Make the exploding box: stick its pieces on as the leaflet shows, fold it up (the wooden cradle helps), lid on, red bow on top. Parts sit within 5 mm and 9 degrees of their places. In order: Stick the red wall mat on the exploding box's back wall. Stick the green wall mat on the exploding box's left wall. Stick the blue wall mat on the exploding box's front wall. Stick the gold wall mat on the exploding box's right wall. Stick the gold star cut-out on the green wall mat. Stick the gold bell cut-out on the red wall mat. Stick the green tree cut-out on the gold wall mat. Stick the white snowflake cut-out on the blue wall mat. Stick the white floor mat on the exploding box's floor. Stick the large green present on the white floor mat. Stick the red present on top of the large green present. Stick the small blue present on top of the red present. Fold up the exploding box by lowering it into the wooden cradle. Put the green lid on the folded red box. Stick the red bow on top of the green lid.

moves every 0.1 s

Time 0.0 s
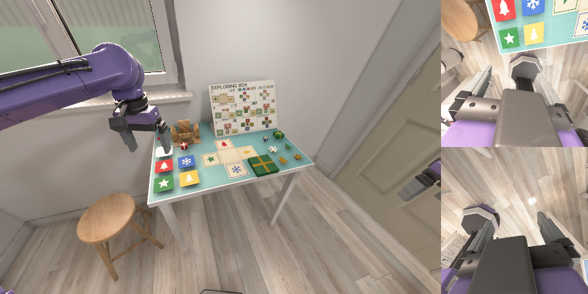C539 R651599317500600500600500493094e589517267 L449574340500600500600500494094e396532276

hold
B500500496
B500500486
B500500471
R501500499 B500500455
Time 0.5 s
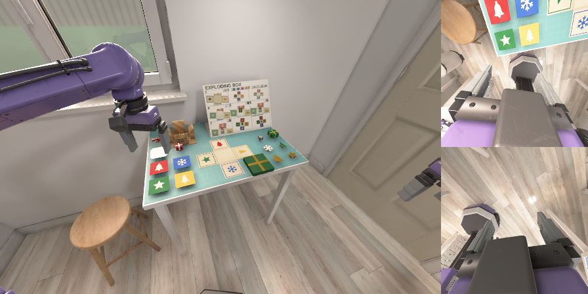C539 R651599317500600500600500493094e589517267 L450574340500600500600500494094e396532276

R502501498 L502499500 B500500443
L502500500 B500500433
R501500498 L502500500 B500500426
B500500421
B500500420
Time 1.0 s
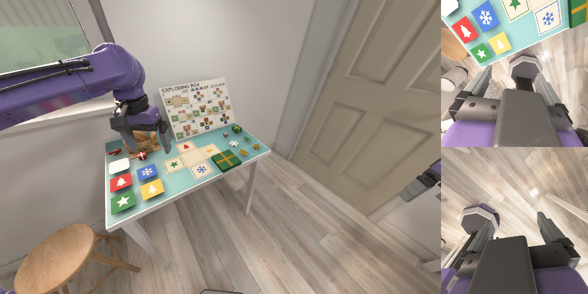C539 R651599316500600500600500493094e587517269 L450574340500600500600500494094e395532273

R501500499 B500500423
B500500428
B500500436
R499499500 B500500446
R499499501 B500500459
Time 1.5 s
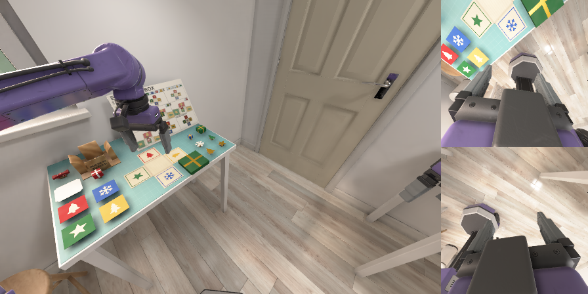C539 R651600316500600500600500493094e589517267 L450574340500600500600500494094e396532277

L498500500 B500500474
R498500502 B501500489
R498500502 L497500500 B507500498
L498500500 B518500501
B531500500
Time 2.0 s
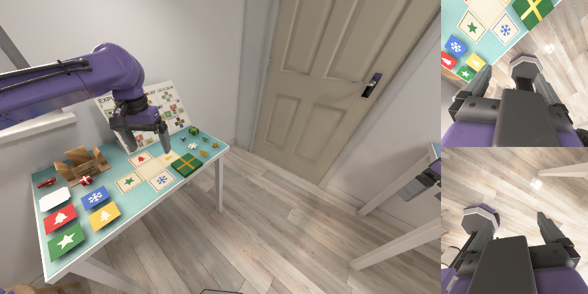C539 R651599317500600501600500493094e589517267 L450573340500600501600500494094e396532276

B544500499
B554500499
B562500499
B566500499
B569500498
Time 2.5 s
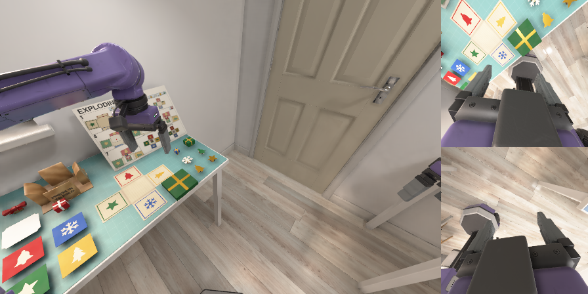C539 R651599317500600500600500493094e589517267 L449573340500600500600500494094e396532277

B568500498
R500500500 B564500498
B557500499
B548500499
B537500499
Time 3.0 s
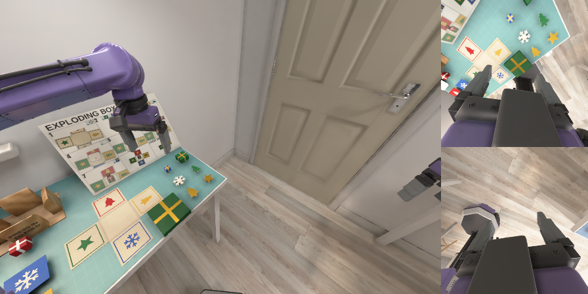C539 R651600316500600500600500493094e589517266 L449574340500600500600500494094e396532276

B523500500
B510500501
B502500506
B499500514
B499500526
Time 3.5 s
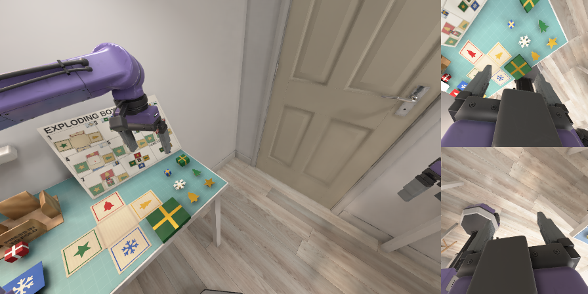C539 R651599317500600500600500493094e589517267 L449573340500600500600500494094e396532278

R499500502 L499501501 B500500538
R498500502 B501500549
R498499502 L498500499 B500500557
B500500565
B500500571
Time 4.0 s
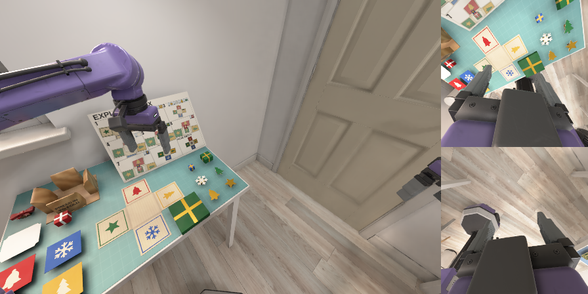C539 R650599317500600500600500493094e589517265 L449573340500600500600500494094e397532279

B500500577
R499500501 B500500581
L499500500 B500500585
B500500587
B500500586
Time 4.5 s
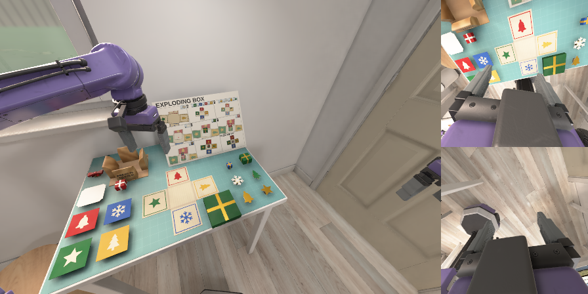C539 R650599317500600500600500493094e590517264 L449574340500600500600500494094e397532279

R500500500 B500500584
B500500581
B500500576
B500500570
B500500563
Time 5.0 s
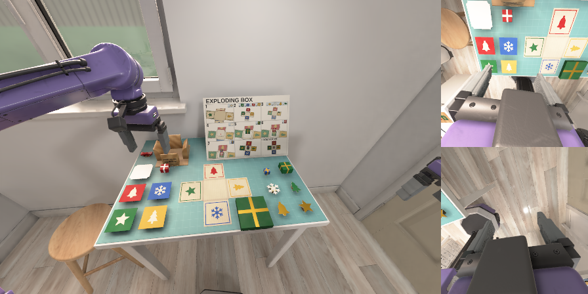C539 R650599317500600500600500493094e589517265 L449574340500600500600500494094e397532278

R501500499 B500500555
B500500545
R501500498 L501500500 B500500534
B500500523
R501500498 L502500500 B500500512
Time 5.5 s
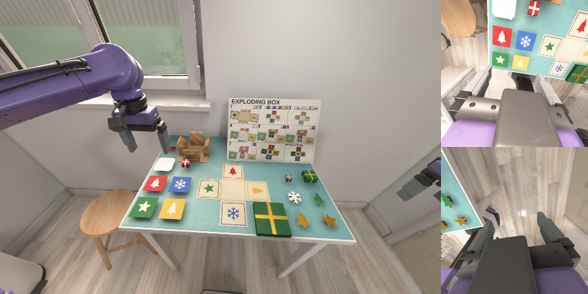C539 R650599317500600500600500493094e589517267 L449574340500600500600500494094e396532276

R502500498 L502499500
hold
hold
R500500500 L500500500
hold
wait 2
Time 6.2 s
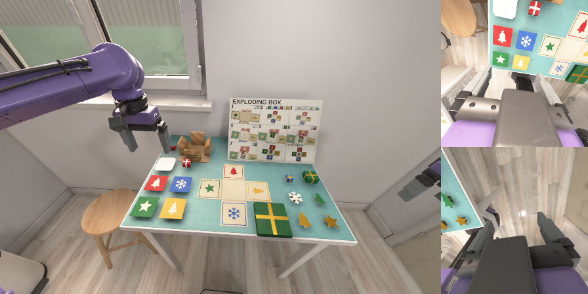C539 R651599317500600500600500493094e589517267 L449574340500600500600500494094e396532276

R500499500 L500499500
R500495500e500495500 L500495500e500495500
R500487500e500487500 L500487500e500487500
R500478500e500478500 L500478500e500478500
R500470499e500472499 L500469499e501472499
R500465499e499470498 L500465499e502469499
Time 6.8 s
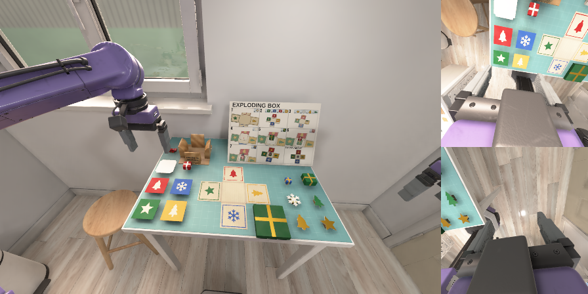C539 R651599317500600500600500493094e589517267 L449573340500600500600500494094e396532276

R500467500e499471499 L500467500e502470499
R500470500e500472500 L500471500e501471500
R500472500e500472500 L500472500e500472500
R500472500e500472500 L500472500e500472500
R500473500e500472500 L500472500e500472500
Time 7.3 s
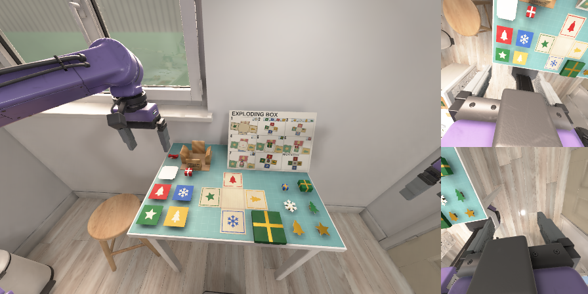C539 R651598316500600500600500493094e588517266 L449572340500600500600500494094e397531276

R500476500e501473501 L500476500e499474501
R500483500e501477502 L500483500e498479501
hold
L500497500
hold
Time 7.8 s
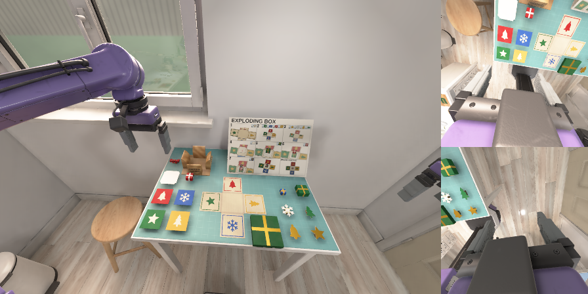C539 R651600316500600500600500493094e589517267 L450574340500600500600500494094e396532276

hold
R488509499 L497515502
R474520499500500500494 L493534505
R456535498 L488557508e483526509
R444544498500500500495 L484572511e480533511
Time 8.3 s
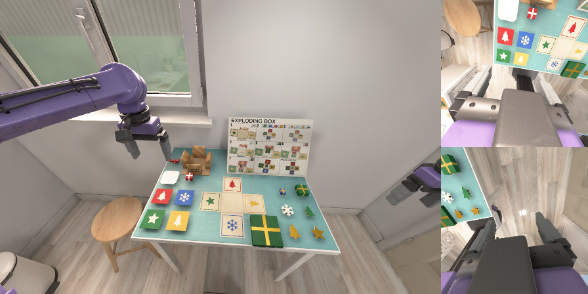C539 R642607316500600500600500493083e585516267 L447585341500600500600500494094e393536278

R436550497 L483581512e480537512
R434553497500500500496 L483584511500499500500e483536511
R434553496 L484585511e486535511
R435554496500499500496 L484585511e490534512
R435553496 L484585512e493533513
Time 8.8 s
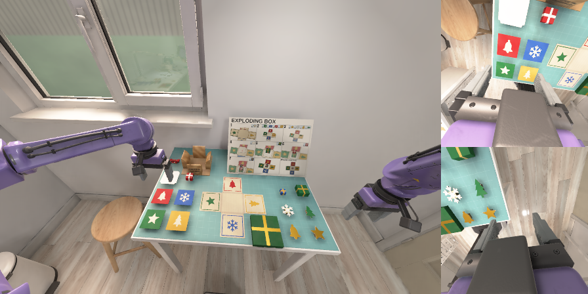C539 R616628315500600500600500494075e574515271 L441619346500600499600500495094e387550283

R436553496 L483584512e496530513
R442548496 L483576512e498528513
R451542497 L484565511
R468533498 L488547508
R483524498500500501497 L494530505
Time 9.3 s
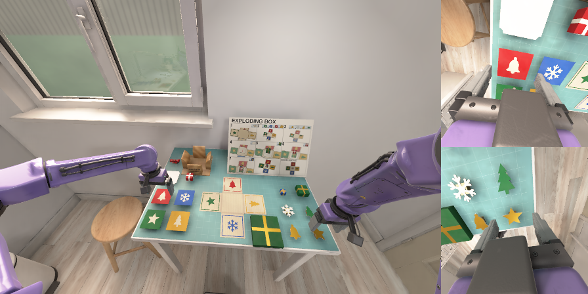C539 R597645313501600500600499494075e568520278 L435645350500600499600500495094e387561288

R495513500500500501497 L498515502
R499506500
hold
hold
hold
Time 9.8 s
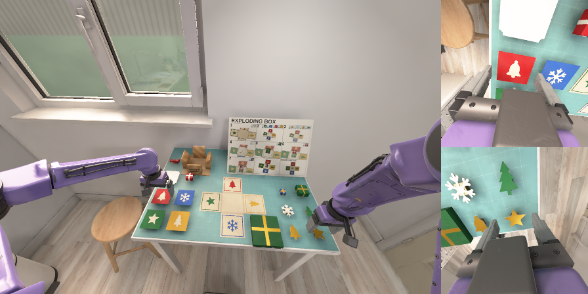C539 R595649314500600500600500494072e569521280 L434649350500600500600500495094e387562289

hold
hold
L500510500
L499519500
L499520500
L500513500
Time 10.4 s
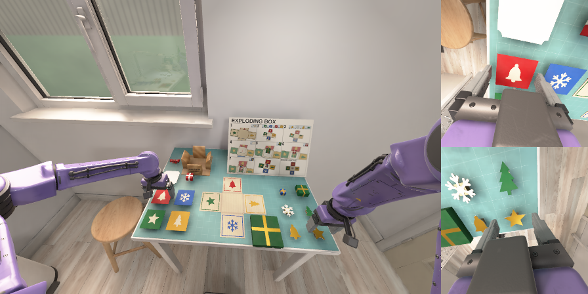C539 R595649313500600500600500494072e569521280 L434654351500600500600500495094e388563290

hold
hold
hold
L500500500500499500483
hold
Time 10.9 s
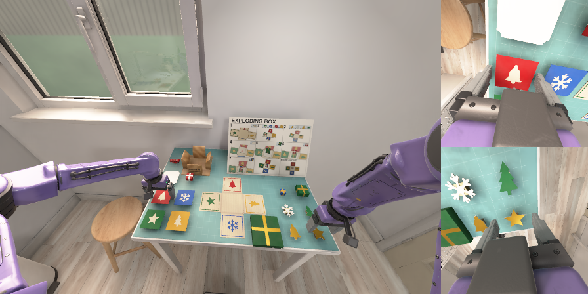C539 R595649314500600500600500494072e569521280 L434654351500600500600500495080e388563290

hold
hold
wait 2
L503482500e497496495
L510466502e500490496
L534462508e515484510
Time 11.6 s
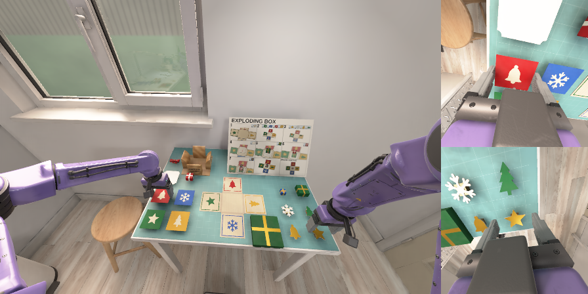C539 R595648313500600500600500494072e569521280 L435652351500600500600500496079e388562289

L559472513e536483529
L580486518
L590495520
L593499521e571496542
L593500521e574503537
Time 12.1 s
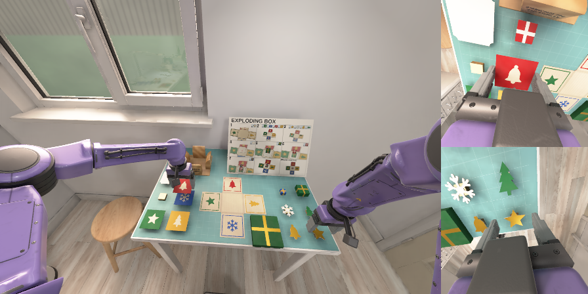C539 R595648313500600500600500494072e569521280 L463643358499600500600501496079e408556304

L593500520e576510531
L593501520e580514525
L594502521e584520518
L591505520e586527511
L579517517
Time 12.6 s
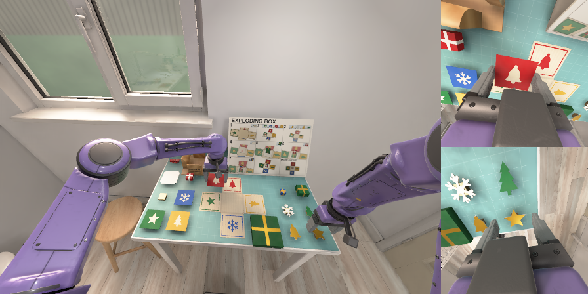C539 R595648313500600500600500494072e569521280 L500643367499600499600501495079e440563314

L562528513
L538531508
L519525505
L505515503
hold
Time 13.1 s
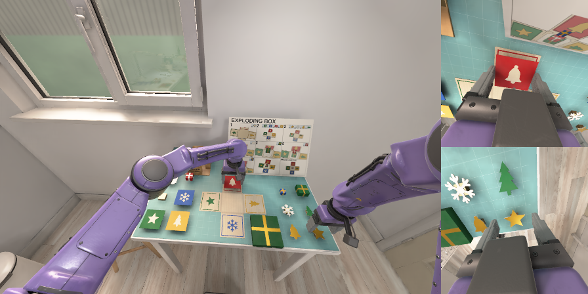C539 R595648313500600500600500494072e569521280 L517653370499600499600501496079e459574314

hold
hold
hold
L500500500
L500502500
L501507500
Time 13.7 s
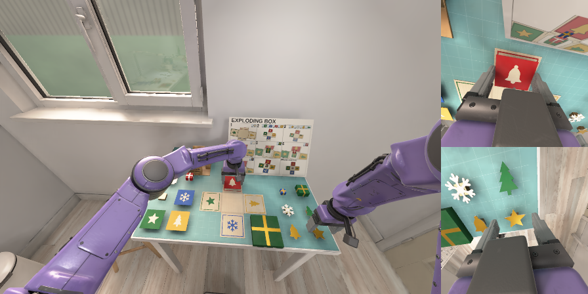C539 R595648314500600500600500494072e569521280 L517654370500600500600500495079e459574314

L501509500
hold
L500502500500501500508
L499497500
L499495500
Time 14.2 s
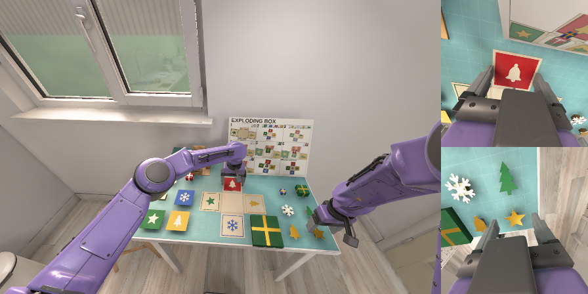C539 R595648314500600500600500494072e569521280 L517655370500600500600500495087e460576314

hold
hold
hold
L500500500500500500467
hold
hold
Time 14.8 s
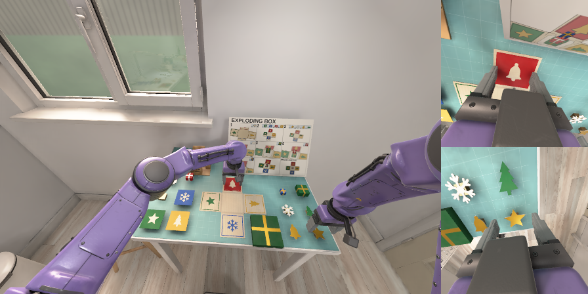C539 R595648314500600500600500494072e569521280 L517654370500600500600500495056e460575314

hold
hold
L500505499
L500509499
L500509500
hold
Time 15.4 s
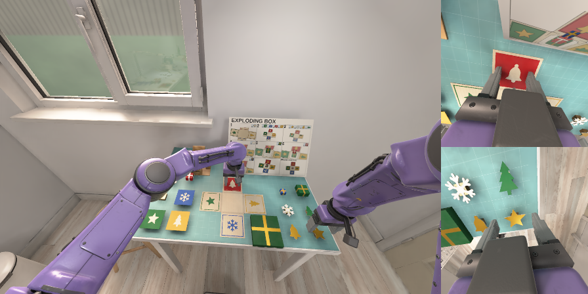C539 R595648314500600500600500494072e569521280 L517656370500600500600500495054e460576314

hold
hold
hold
L499486500
L495469498e484479501
L477460489e460462503
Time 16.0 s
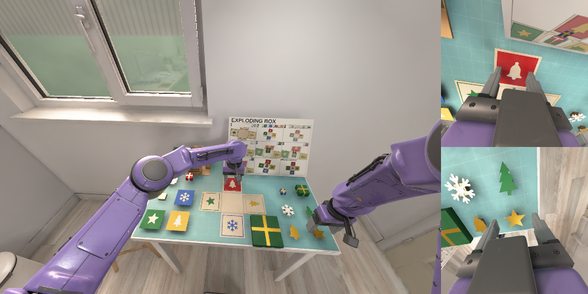C539 R595648313500600500600500494072e569521280 L516653370500600500600500495054e459574314

L455463476500500500520e437454502
L435476465e421454497
L424488459499500500520e415461489
L421496456e416470482
L420499455499499500500e417478475
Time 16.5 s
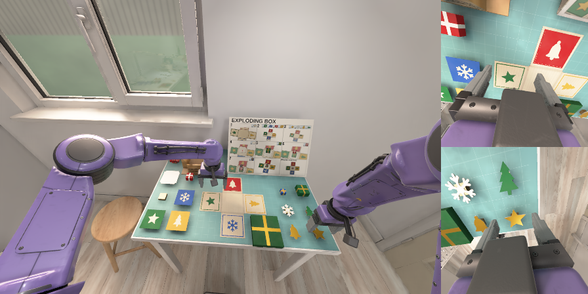C539 R595648313500600500600500494072e569521280 L490644356500600501600500495094e430557312

L420500455e420484469
L419500455e422490462
L419500456e424497455
L419500456e425504447
L419500456e427513439
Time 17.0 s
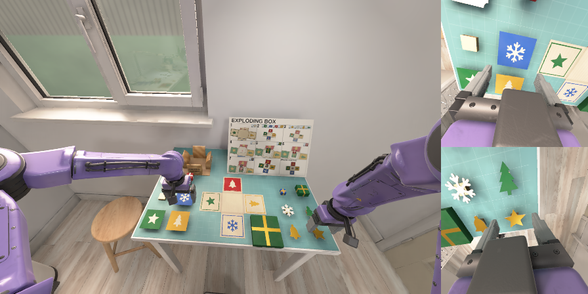C539 R595648313500600500600500494072e569521280 L458643339500600501600500495094e398553296

L421501456e431523432
L430505460
L442509466
L462513478
L480514488
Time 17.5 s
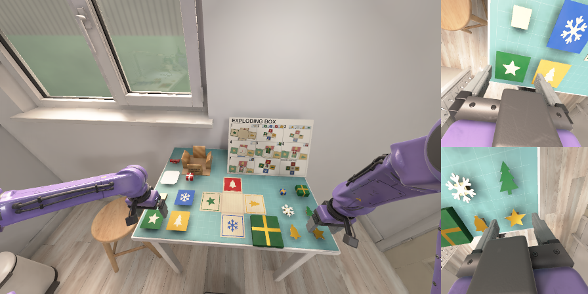C539 R595648314500600500600500494072e570521280 L435645326501600501600499495094e376565271

L493511496
hold
hold
hold
hold
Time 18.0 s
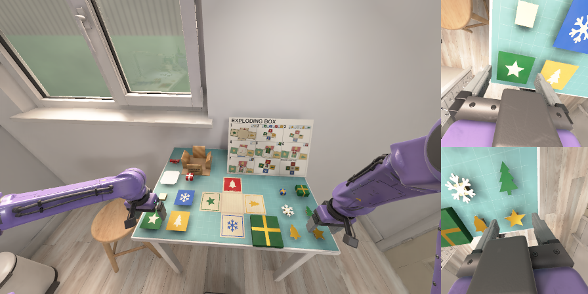C539 R595648314500600500600500494072e569521280 L433648324500600500600500495094e375566270

L499511500
L499520500500501500500
L499520499
hold
L500504500
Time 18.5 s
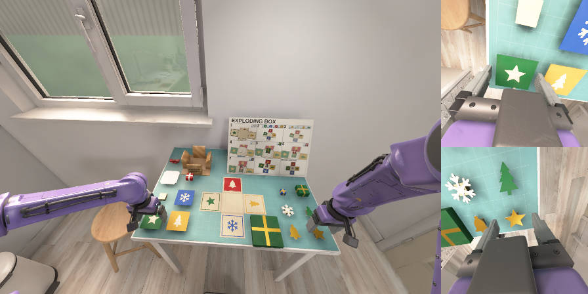C539 R595648313500600500600500494072e569521280 L433653324500600500600500495094e376566272

hold
hold
L500500500500500500483
hold
hold
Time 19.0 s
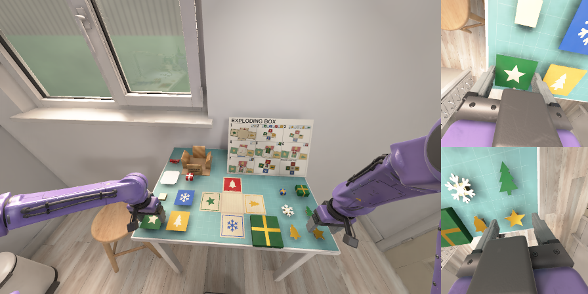C539 R595648314500600500600500494072e569521280 L433654324500600500600500495079e376566272

hold
hold
hold
L507490502500494500500
L517482506500486500500
L536481514500471500500e524474533
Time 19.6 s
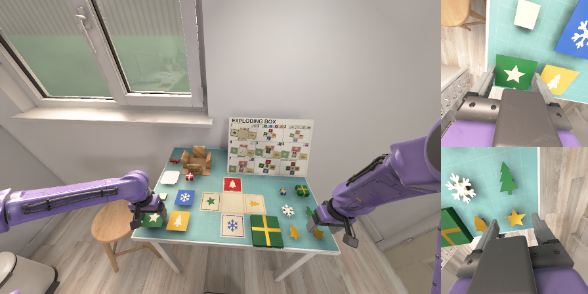C539 R595648314500600500600500494072e569521280 L435652325500600500600500500079e377565273

L553488520500458500500
L566495524500448500500
L572499526500444500500e567467560
L573500527500442499500e571474553
L574500526501442499500e573481545
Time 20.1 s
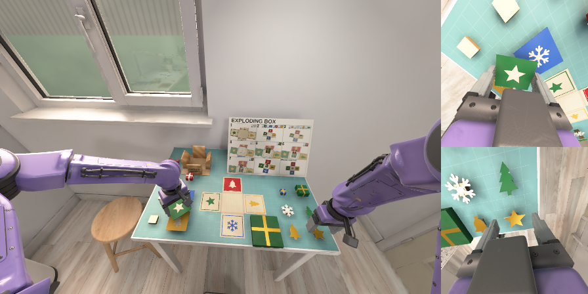C539 R595648313500600500600500494072e569521280 L461649335499600499573501568079e398551295

L573500527501442499500e575485537
L572501526501444499500e577489530
L566504524501450499500e576490522
L557508520501459499500e572491514
L538511514501474499500e555494508
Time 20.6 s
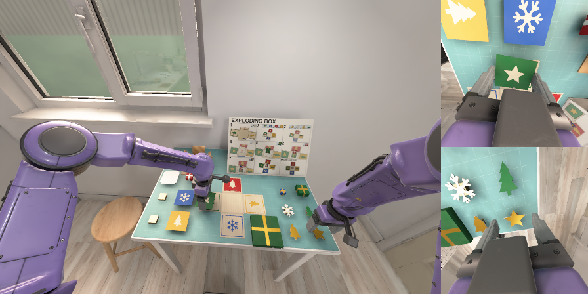C539 R595648313500600500600500494072e569521280 L485650344499600499517501599079e428546307

L520512508e534497503
L507509504
hold
hold
L499501500500500500500
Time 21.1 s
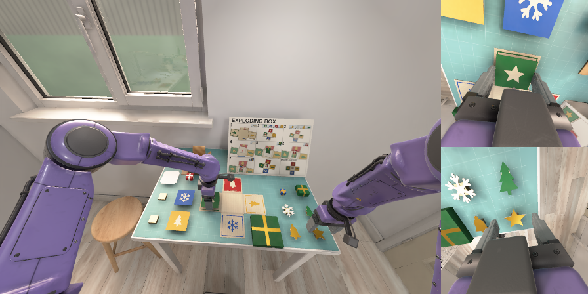C539 R595648314500600500600500494072e569521280 L491653346500600500505500600079e437546308

hold
hold
hold
L500505500
L500509500e507501501
L500510500
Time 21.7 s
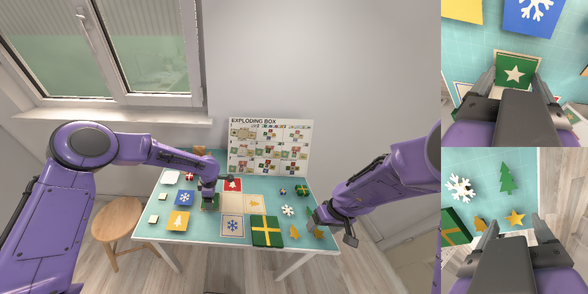C539 R595648314500600500600500494072e569521280 L490655346500600500505500600079e438546309

L500506500500500500508
L500500500
L500496500e504494497
L500495500
hold
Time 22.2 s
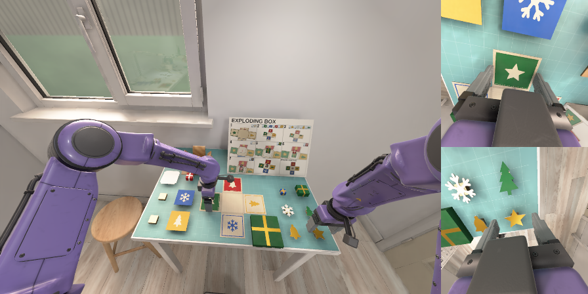C539 R595648314500600500600500494072e569521280 L490655347500600500505500600087e440545308

hold
hold
hold
L500500500500500500467
hold
hold
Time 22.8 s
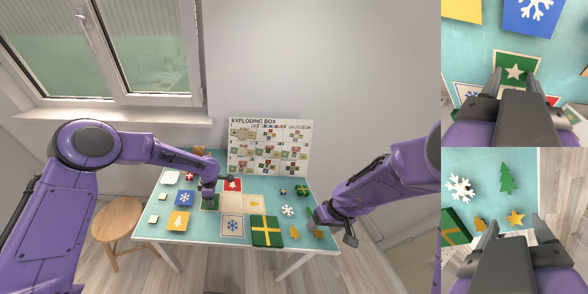C539 R595648314500600500600500494072e569521280 L490655347500600500505500600054e440545308

hold
L500502499
L500507499
L500509499e507502501
L500508500
hold
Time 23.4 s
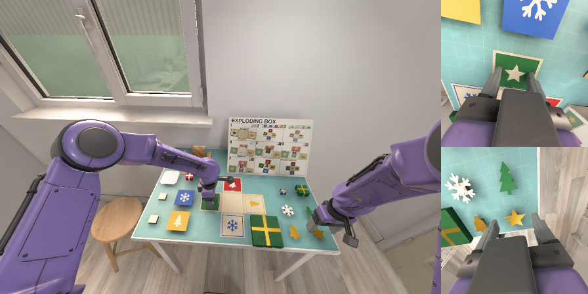C539 R595648314500600500600500494072e569521280 L490656346500600500505500600054e441545308

hold
hold
L499489500e503489494
L496475501e499480488
L481463503e485473483
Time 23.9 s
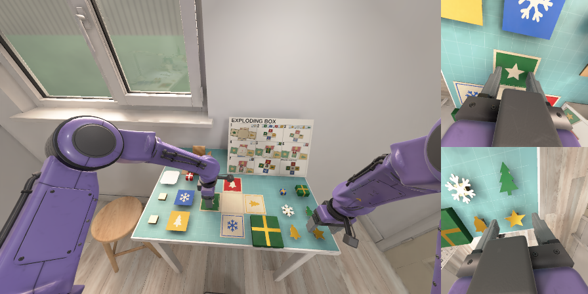C539 R595648313500600500600500494072e569521280 L490654346500600500505500600054e442543307

L462461504500500500520e468474482
L442472505e454481483
L431486507500499500529e449490485
L434500506
L445507505
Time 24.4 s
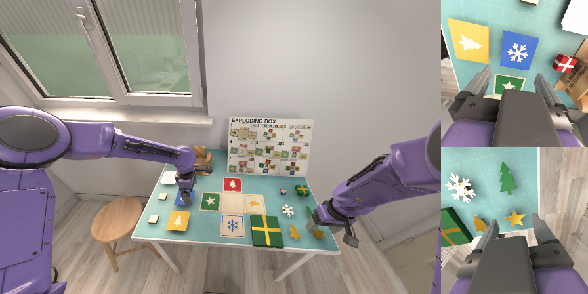C539 R595648314500600500600500494072e569521280 L470644349500600500505500600094e426535300

L464511503
L482513502
L493510501
L499506500
L500502500
